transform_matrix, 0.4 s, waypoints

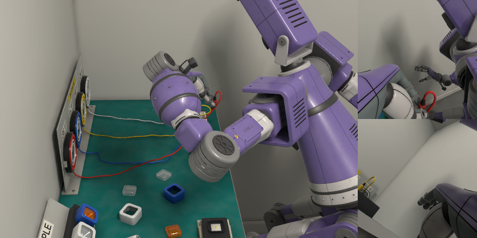R 298 -161 23, 93 16 -34, 34 6 94, 96, tips 15 -12 123, 21 106 124, 4 106 125, -13 107 122. L 241 249 283, -54 -29 -79, -47 88 0, 2, tips 18 -34 125, 16 -58 126, 7 -45 62, -10 -43 55. Base. Camera -412 1272 954, 52 -68 -52, -79 -61 2
right matrix: -0.169 0.340 0.925 0.298 0.986 0.056 0.159 -0.161 0.003 0.939 -0.344 0.023; gripper: 0.096; thumb: 0.015 -0.012 0.123; index: 0.021 0.106 0.124; middle: 0.004 0.106 0.125; ring: -0.013 0.107 0.122
left matrix: -0.692 -0.475 -0.544 0.241 -0.374 0.880 -0.292 0.249 0.618 0.002 -0.786 0.283; gripper: 0.002; thumb: 0.018 -0.034 0.125; index: 0.016 -0.058 0.126; middle: 0.007 -0.045 0.062; ring: -0.010 -0.043 0.055
base: 0.000 0.000 0.000

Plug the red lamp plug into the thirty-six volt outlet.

left matrix: -0.692 -0.475 -0.544 0.242 -0.374 0.880 -0.292 0.249 0.618 0.002 -0.786 0.283; gripper: 0.000; thumb: 0.016 -0.047 0.121; index: 0.018 -0.043 0.121
